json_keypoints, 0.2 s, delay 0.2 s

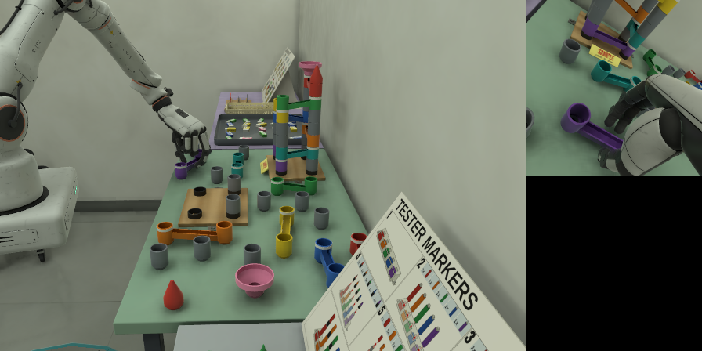R 511 404 37, -1 0 -100, 82 -57 0, 36, tips 22 38 177, 34 96 178, 9 95 178, -14 57 94, -31 56 85. Base. Camera 359 -988 556, 26 89 -38, 96 -28 0
{"arm": {"points": [511.5, 404.9, 157.1, 487.5, 420.2, 37.2, 533.5, 388.5, 37.0], "thumb": [21.8, 38.3, 176.9], "index": [34.1, 95.6, 177.9], "middle": [9.1, 95.3, 178.0], "ring": [-14.3, 57.2, 93.9], "little": [-30.6, 55.7, 84.8]}, "base": [0.0, 0.0, 0.000]}

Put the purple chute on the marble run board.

{"arm": {"points": [510.5, 405.0, 144.1, 492.9, 416.4, 24.2, 526.7, 393.2, 24.1], "thumb": [21.1, 46.3, 176.9], "index": [34.1, 87.5, 178.0], "middle": [9.1, 87.2, 178.0], "ring": [-14.4, 57.7, 93.5], "little": [-30.3, 55.8, 84.7]}, "base": [-0.1, 0.3, 0.000]}
